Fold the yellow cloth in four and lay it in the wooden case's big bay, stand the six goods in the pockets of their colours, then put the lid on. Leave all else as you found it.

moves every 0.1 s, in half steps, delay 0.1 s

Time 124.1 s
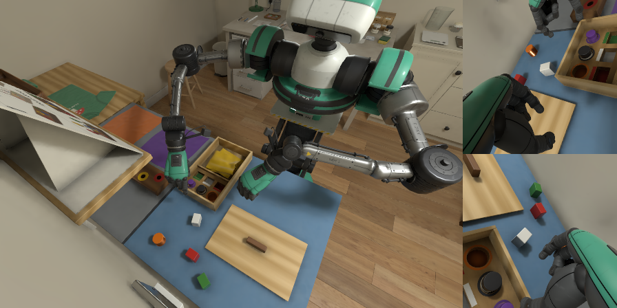C550 R455660344501600501497501400041t515509624i515585625m506544574r490540566l478539560e451601448 L516654335499600499594501534018t515476624i515430626m507457574r490460566l478461559e626607324

R529520406497520502500 L623496447501492497500e628480526
R521514431497514502500 L621496448501492497500e623476536
R513510455498510501500 L621496448502494499500e621474549
R506506479 L623496450502494499500e615468558
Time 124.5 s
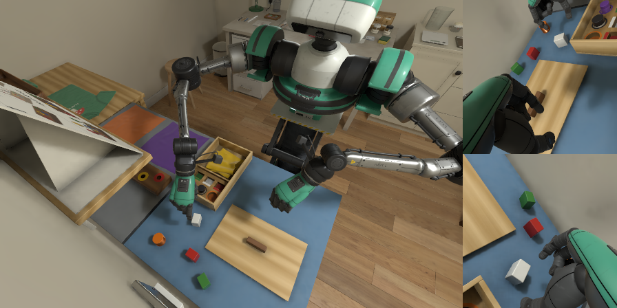C550 R461664327501600500486500401041t515509624i515585625m506544574r490540566l478539560e454603433 L540653325499600499592501539018t515476624i515430626m507457574r490460566l478461559e651602331

R500500493 L623494450502492499500
L621494448501492497500
L619492447499494498500
L612494452500494500500
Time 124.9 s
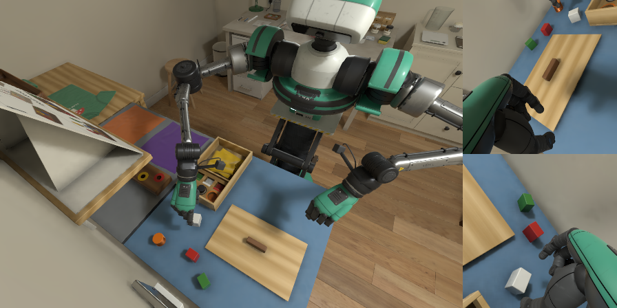C550 R461664325500600500484500401041t515509624i515585625m506544574r490540566l478539560e454603432 L565652314500600500590500543018t515476624i515430626m507457574r490460566l478461559e671596346

L599496458500494500500
L573498468
L548498478502498499500
L524500489502498499500
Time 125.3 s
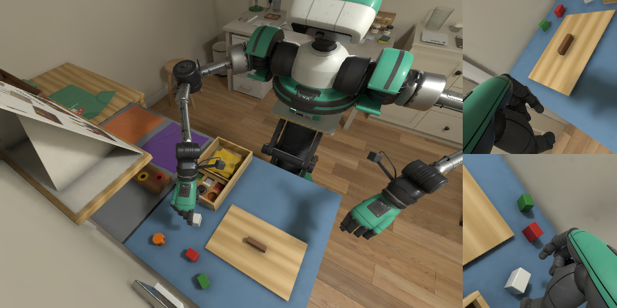C550 R461664325500600500484500401041t515509624i515585625m506544574r490540566l478539560e454603432 L583652307499600499589501546018t515476624i515430626m507457574r490460566l478461559e679592356

hold
L500500500
hold
hold
R499516498t500506500i500495500
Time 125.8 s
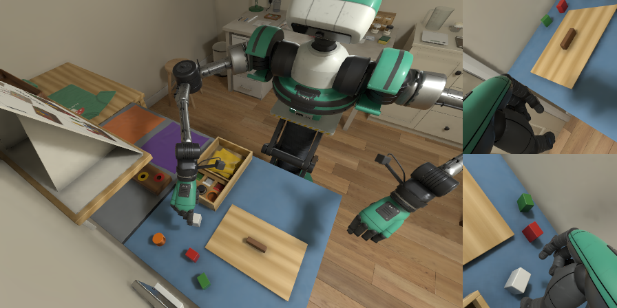C550 R461664325500600500484500401041t515509624i515585625m506544574r490540566l478539560e454603432 L585651306500600500588500547018t515476624i515430626m507457574r490460566l478461559e680592357

R498534497500502500500t500512500i500489500
R499552496t500512500i500488500e507514488
R498554497500504500500t500510500i500488500
R501548497t500509500i500495500
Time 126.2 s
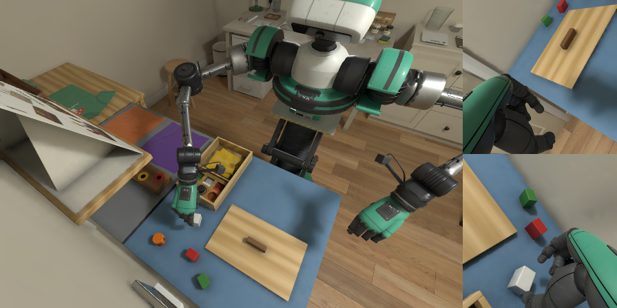C550 R461671325501600500483500401024t515520624i515574626m506544574r490540566l478539560e455606430 L585651306500600500588500547018t515476624i515430626m507457574r490460566l478461559e680592357

R501536502t500502500i500494500
R500518500498500501500i500496499
Rt501506498i501489497m500500498r500501498l501500499
R500502500t501514497i502484496m500500497r500500497l501500497
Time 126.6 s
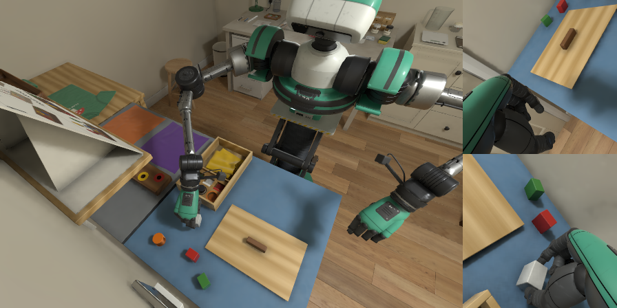C550 R461678324500600500482500402020t515522625i515570625m506544574r490540566l478539560e456608430 L585652306500600500588500547018t515476624i515430626m507457574r490460566l478461559e680592357

Rt501517496i502484496m500500497r500500497
Rt501518496i502484496m500500497r500500497l501500497
Rm500500497r500500497l501501497
Rm500500497r500500497
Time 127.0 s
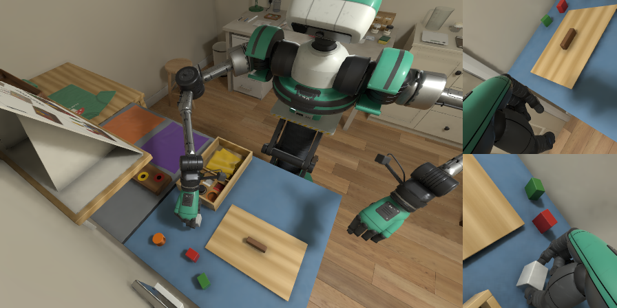C550 R461678325500600500482500402018t515523624i515568625m506544570r490540562l479539556e456608430 L585651306500600500588500547018t515476624i515430626m507457574r490460566l478461559e680592357

Rm500500497r500500497l500500498
Rm500500497r500501497l500500498
R500490500
R500470500m500500497r500501498l500501498
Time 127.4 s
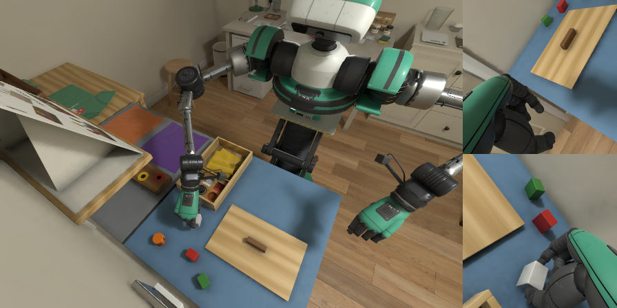C550 R461678325500600500482500402018t515523624i515568625m506544566r490540559l479540553e456608430 L585651306500600500588500547018t515476624i515430626m507457574r490460566l478461559e680592357

R498440501500498500500
R499412506500496500500
R506410527500478500500m500501498r499501499l500501499
R515430562502450499500
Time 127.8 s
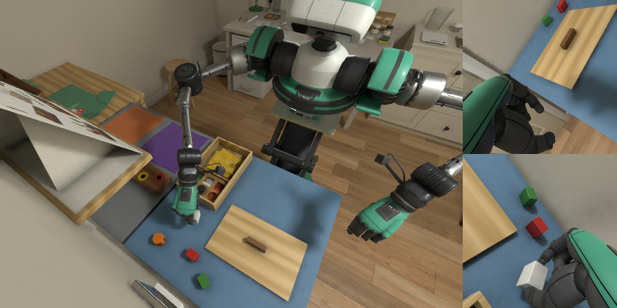C550 R461665325500600500484500401018t515523624i515568625m506544564r490541557l479541552e453603434 L585652306500600500588500547018t515476624i515430626m507457574r490460566l478461559e680592357

R521462592502428499500e481480580
R522484605501416497500r500502499
R523496607501412497500
R523500607502412496500
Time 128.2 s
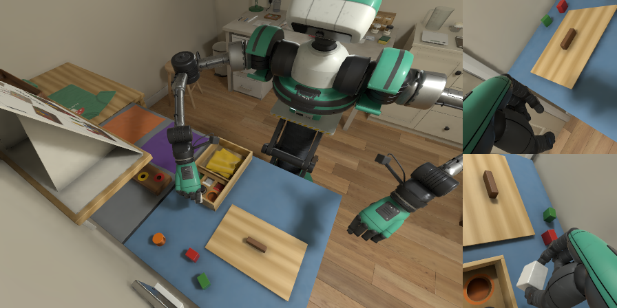C550 R465657344499600500534500406019t515523624i515568625m506545562r490543556l478541551e451601450 L585651306500600500588500547018t515476624i515430626m507457574r490460566l478461559e680592357

R524506602503416498500
R524516597503422498500
R518532574501438497500
R510552544501464497500
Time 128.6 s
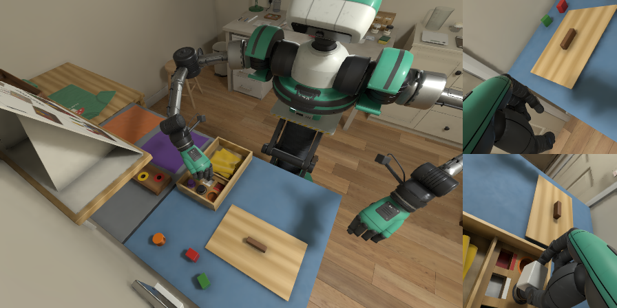C550 R469659364499600500579501438019t515523624i515568625m506545562r490543556l478541551e451602458 L585652306500600500588500547018t515476624i515430626m507457574r490460566l478461559e680592357

R505560518e501512494
R501554504502496499500
R500534500
R501516502
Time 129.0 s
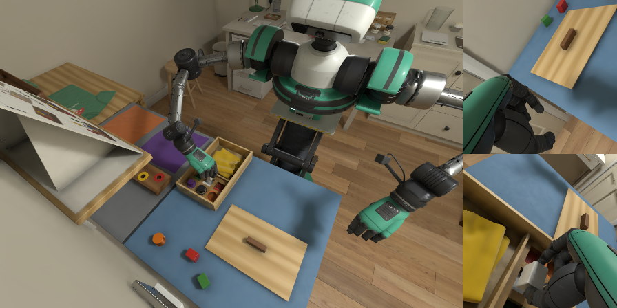C550 R470670367500600500585500447019t515523624i515568625m506545562r490543556l478541551e451605457 L585652306500600500588500547018t515476624i515430626m507457574r490460566l478461559e680592357

hold
hold
hold
hold
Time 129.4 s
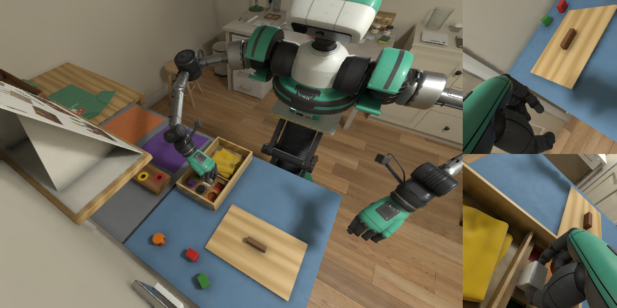C550 R470671367500600500585500447019t515523624i515568625m506545562r490543556l478541551e451605457 L585651306500600500588500547018t515476624i515430626m507457574r490460566l478461559e680592357

R499496498500502500500
R499496496
R501500497500502500500
R502506499
R500510500
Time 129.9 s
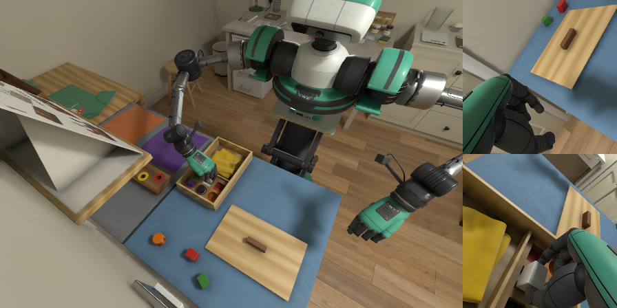C550 R470671367500600500584500446019t515523624i515568625m506545562r490543556l478541551e451605457 L585651306500600500588500547018t515476624i515430626m507457574r490460566l478461559e680592357

R500512500
R500512500
R500512500
R500512500
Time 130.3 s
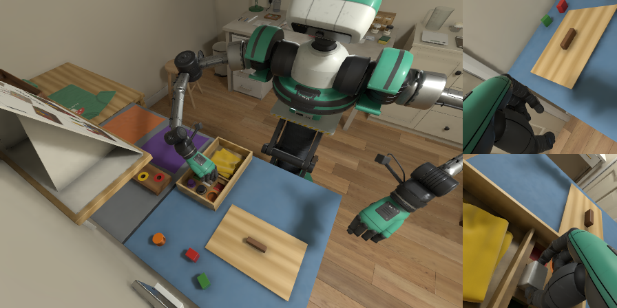C550 R470674367500600500584500446019t515523624i515568625m506545562r490543556l478541551e451606457 L585651306500600500588500547018t515476624i515430626m507457574r490460566l478461559e680592357

R501510502
R501506502
hold
hold
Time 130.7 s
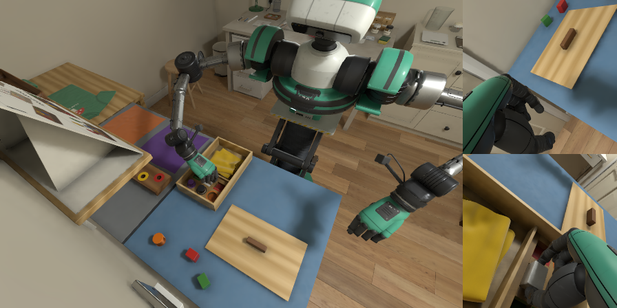C550 R470675367500600500584500446019t515523624i515569625m506545562r490543556l478541551e451607457 L585652306500600500588500547018t515476624i515430626m507457574r490460566l478461559e680592357

hold
Rt501509498i501492498
Rt500501500i500499500
Rt500499500i500501500
Rt500498500i500501500
Rt500498500i500502500
Rt500498500i500502500
Rt500497500i500503500
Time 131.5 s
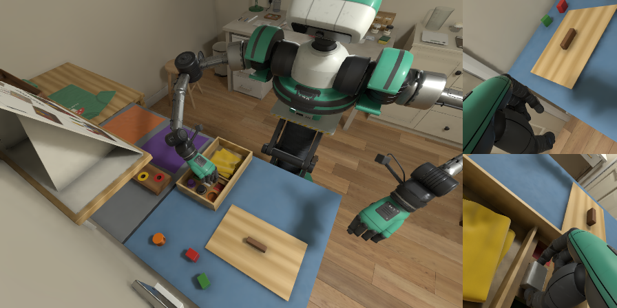C550 R470675367500600500584500446023t515520624i515571625m506545562r490543556l478541551e451607457 L585651306500600500588500547018t515476624i515430626m507457574r490460566l478461559e680592357

Rt500498500i500503500m500499504r500498504l500500502
Rm500499506r500499503l500499503
R500500500m500501507r500498507l501498506
R500492500i500501500m500500506r500499504
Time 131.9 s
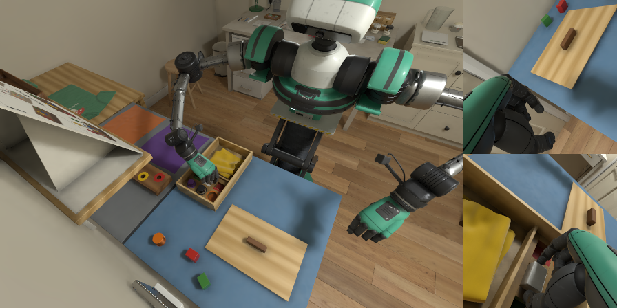C550 R470675367500600500584500446026t515518624i515574625m506544567r490542559l478541553e451607457 L585651306500600500588500547018t515476624i515430626m507457574r490460566l478461559e680592357

R500480500m500500505r500500504l500500503
R500460500m500499504r500500502l500500502
R500440500m500500502r500500502
R499442498m500500501
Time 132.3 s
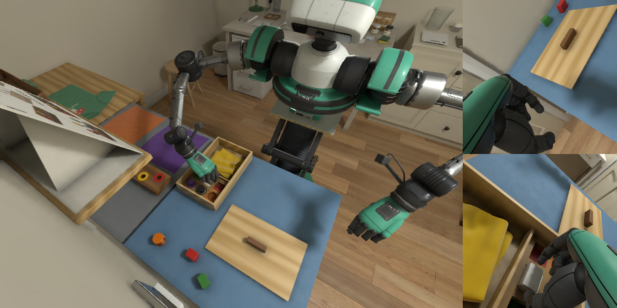C550 R470670367500600500584500446027t515518624i515575625m506543573r490541564l478540558e451605458 L585652306500600500588500547018t515476624i515430626m507457574r490460566l478461559e680592357

R499466498m500500501r500499501l500500501
R501492502502500499500r500499501
R500500500r500499501
hold
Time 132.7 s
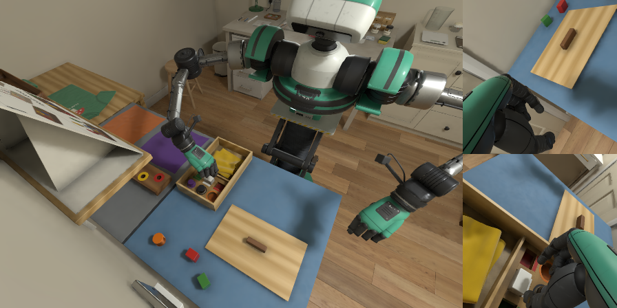C550 R470664367500600500584500446027t515518624i515575625m506543574r490540565l478539559e451603458 L585652306500600500588500547018t515476624i515430626m507457574r490460566l478461559e680592357

hold
R500498500 L501496502
R500496500e498502501 Le501510502
Re497508502 Le501518502
